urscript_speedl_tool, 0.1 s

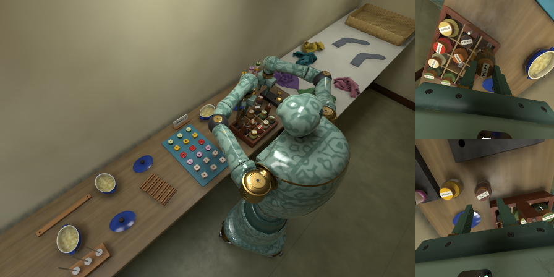R 379 957 1062, 0 100 1, 70 1 -72, 48. L 217 912 848, -1 100 0, -89 -1 45, 32. Base. Camera 1958, 2 82 58, 100 -2 0

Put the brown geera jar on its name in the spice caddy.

speedl(in_tool([0.009, -0.025, 0.165, 0.00, 0.00, 0.00]), a=5) # right
rq_move(144) # right
speedl(in_tool([0.005, 0.000, 0.096, 0.00, 0.00, 0.00]), a=5) # left
rq_move(254) # left
set_base([0.000, 0.000, 0.00])
